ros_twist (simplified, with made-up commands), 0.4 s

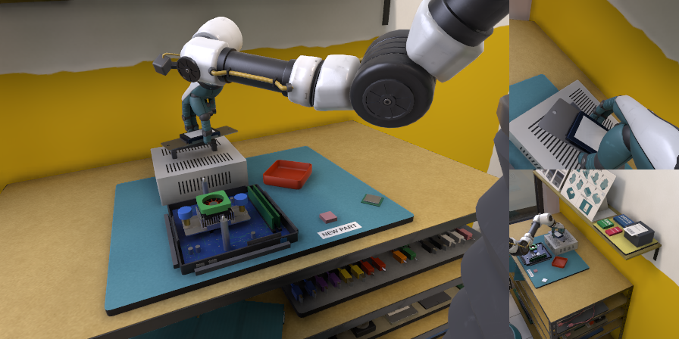R 556 -502 135, 1 -1 -100, 76 -65 2, 54, tips 15 11 124, 23 80 126, 7 81 125, -10 42 56, -22 42 51. Base. Camera 233 118 356, 28 -86 -42, -96 -27 -7

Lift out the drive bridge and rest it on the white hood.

twist: {linear: {x: 0.035, y: -0.064, z: -0.027}, angular: {x: 0.01, y: 0.01, z: -0.49}}
gripper: {position: 0.040}
thumb: {thumb_x: 0.000, thumb_y: 0.000, thumb_z: 0.000}
index: {index_x: 0.000, index_y: 0.000, index_z: 0.000}
middle: {middle_x: 0.000, middle_y: 0.000, middle_z: 0.000}
ring: {ring_x: 0.000, ring_y: 0.000, ring_z: 0.000}
little: {little_x: 0.000, little_y: 0.000, little_z: 0.000}
cmd_vel: {linear: {x: 0.000, y: 0.000}, angular: {z: 0.000}}
